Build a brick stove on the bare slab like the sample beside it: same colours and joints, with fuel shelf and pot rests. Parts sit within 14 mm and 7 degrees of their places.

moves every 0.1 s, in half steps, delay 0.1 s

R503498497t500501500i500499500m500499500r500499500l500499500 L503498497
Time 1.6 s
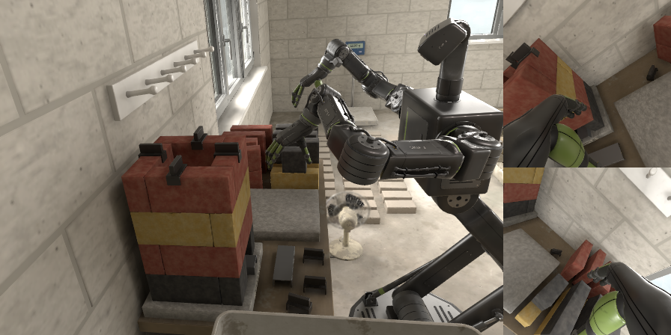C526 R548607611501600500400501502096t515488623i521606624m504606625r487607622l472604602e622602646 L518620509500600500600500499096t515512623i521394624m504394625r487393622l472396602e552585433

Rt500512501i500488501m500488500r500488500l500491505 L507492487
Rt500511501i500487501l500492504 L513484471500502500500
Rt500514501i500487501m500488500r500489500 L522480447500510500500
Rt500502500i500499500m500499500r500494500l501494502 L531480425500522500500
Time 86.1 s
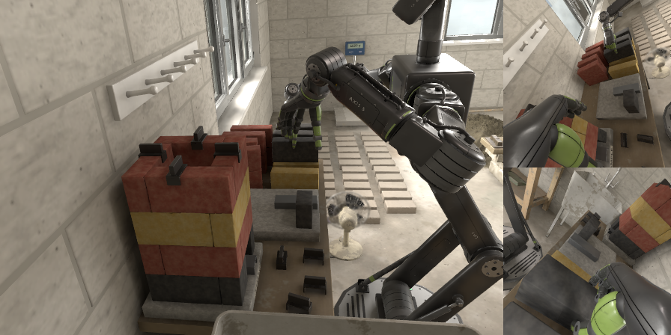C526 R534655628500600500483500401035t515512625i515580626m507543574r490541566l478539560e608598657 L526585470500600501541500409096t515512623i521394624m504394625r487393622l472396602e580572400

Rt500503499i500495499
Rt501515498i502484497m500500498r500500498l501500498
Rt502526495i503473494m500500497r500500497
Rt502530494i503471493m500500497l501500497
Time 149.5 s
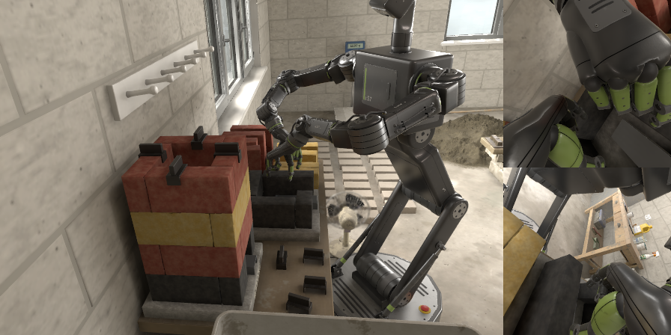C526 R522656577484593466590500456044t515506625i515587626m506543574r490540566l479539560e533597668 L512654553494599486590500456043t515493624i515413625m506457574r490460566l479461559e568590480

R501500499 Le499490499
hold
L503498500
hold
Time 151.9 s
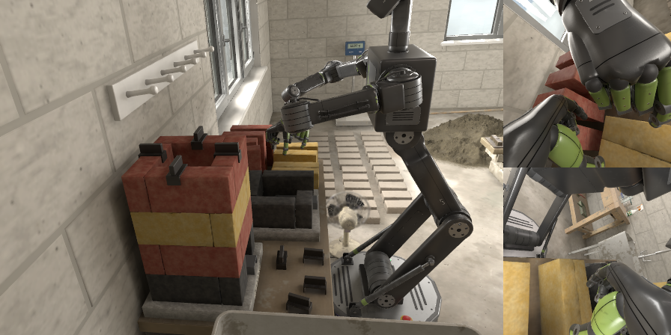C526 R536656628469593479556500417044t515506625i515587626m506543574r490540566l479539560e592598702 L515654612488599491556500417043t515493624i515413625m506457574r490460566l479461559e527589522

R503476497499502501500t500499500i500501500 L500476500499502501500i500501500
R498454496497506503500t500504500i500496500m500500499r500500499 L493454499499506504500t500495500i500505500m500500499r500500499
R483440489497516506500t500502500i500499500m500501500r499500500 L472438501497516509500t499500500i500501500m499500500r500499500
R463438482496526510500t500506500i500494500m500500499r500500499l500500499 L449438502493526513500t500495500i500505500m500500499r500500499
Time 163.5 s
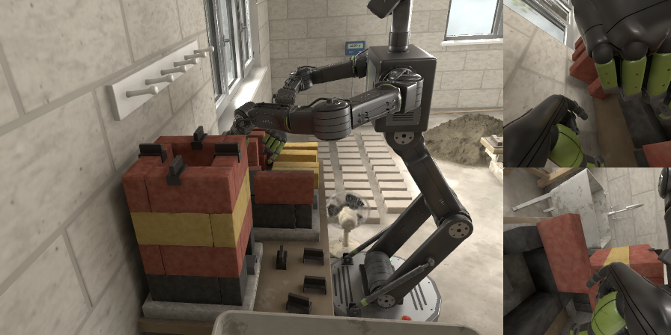C526 R500635555443582488520499402044t515507625i515587625m506544574r490540566l479539559e546592653 L474633548475597495520500402043t515494625i515413626m506457574r490460566l479461560e543576473

R459502538499490504500 L460504528
R481500518 L479502516500498503500
R495500506
R503498500
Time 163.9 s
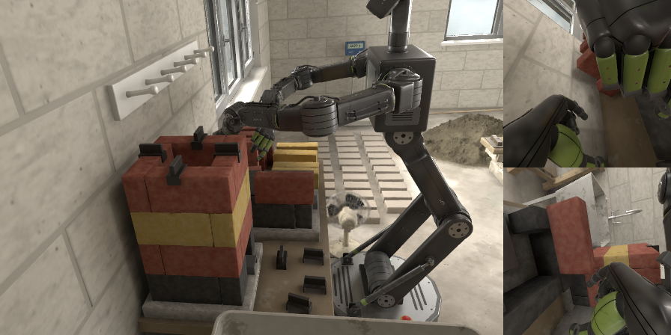C526 R492636562442580484526499403044t515507625i515587625m506544574r490540566l479539559e547592658 L465634553475597493526500403043t515494625i515413626m506457574r490460566l479461560e537576482

hold
hold
hold
R503498503 L502498504
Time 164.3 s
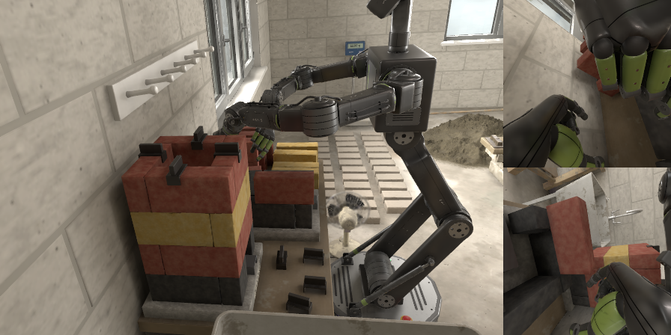C526 R492636562442580484526499403044t515507625i515587625m506544574r490540566l479539559e547592658 L466634552475596493526500403043t515494625i515413626m506457574r490460566l479461560e537576482

R503498506 L502498507
hold
R504498504
hold
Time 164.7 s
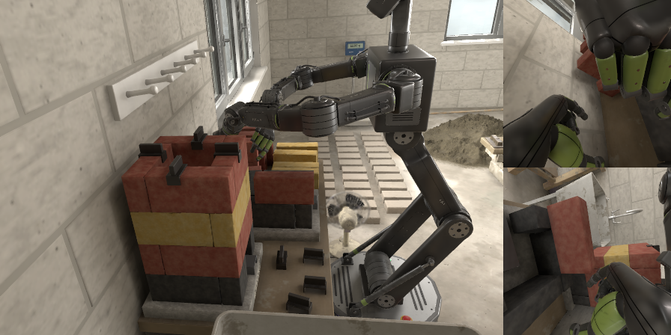C526 R492636562442580484526499403044t515507625i515587625m506544574r490540566l479539559e547592658 L465634553475596493526500403043t515494625i515413626m506457574r490460566l479461560e537577483

hold
B500500499
B501496491
B501490476
B502484459
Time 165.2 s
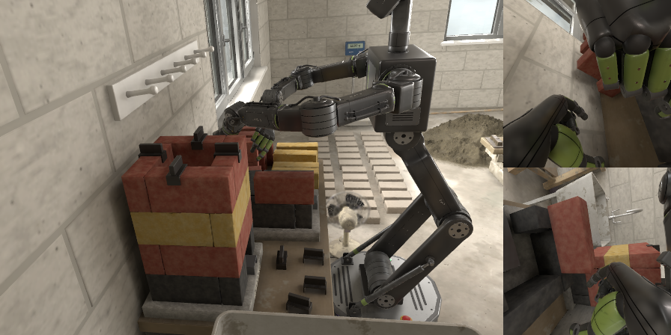C526 R492636563442580485525500403044t515507625i515587625m506544574r490540566l479539559e548592660 L465634555475596494525500403043t515494625i515413626m506457574r490460566l479461560e536577484

B502479445
B503475437
B503473435
B502475437
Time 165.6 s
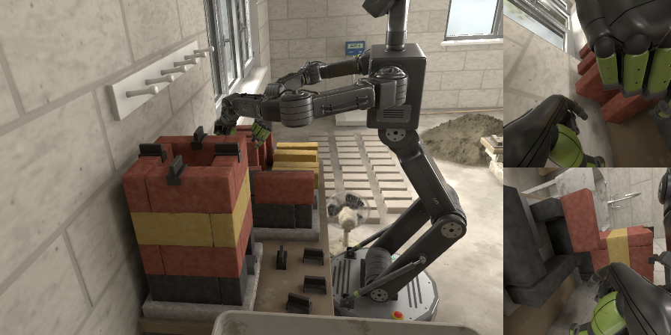C526 R492636588441580492512499401044t515507625i515587625m506544574r490540566l479539559e563592679 L464634583474597497512500401043t515494625i515413626m506457574r490460566l479461560e523576508

B502478444
B502483456
B501489472
B500496488
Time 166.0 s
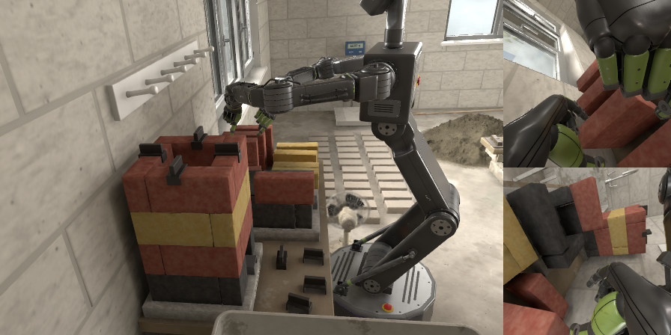C526 R498636626440580504493499400044t515507625i515587625m506544574r490540566l479539559e582592697 L470633626474596502493500400043t515494625i515413626m506457574r490460566l479461560e513576535

hold
hold
hold
hold
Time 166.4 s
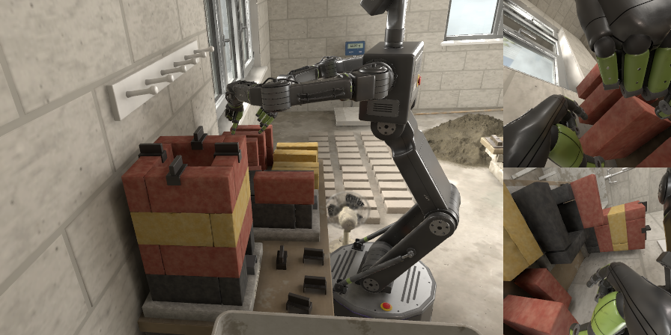C526 R499636628440580505491499400044t515507625i515587625m506544574r490540566l479539559e584592699 L471634629474596502491500400043t515494625i515413626m506457574r490460566l479461560e513576538

hold
hold
hold
hold
